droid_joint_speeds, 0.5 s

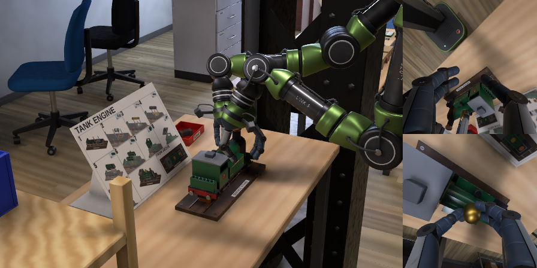R joints -23 38 47 31 -94 76, 615 43 1003, 8 -11 -99, 59 -79 13, 21, tips 0 -19 144, 12 16 145, -12 23 147. L joints -5 -2 118 -23 -93 -138, 463 218 1082, -10 -10 -99, 72 68 -14, 38, tips 0 28 146, 12 -27 147, -12 -27 147. Torso joints 830. Base. Camera -82 1416 1756, 44 -79 -42, -88 -48 -2

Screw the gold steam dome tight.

[0.00, 0.00, 0.05, 0.00, -0.04, 0.02, 0.79, 0.000, -0.030, 0.008, 0.000, 0.019, 0.005, 0.000, 0.042, 0.013, 0.00, 0.00, 0.00, 0.00, 0.00, 0.00, 0.70, 0.000, 0.000, 0.000, 0.000, 0.000, 0.000, 0.000, 0.000, 0.000, 0.000, 0.000, 0.000, 0.000]
